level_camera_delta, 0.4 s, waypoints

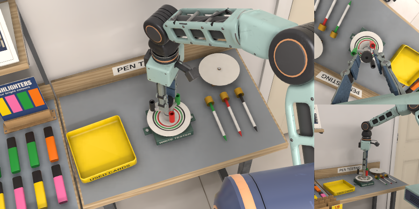R -29 1022 705, -1 100 0, -41 0 -91, 39. Base. Camera 1159, -5 83 56, 100 6 0

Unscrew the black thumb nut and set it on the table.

R500500500500500500478
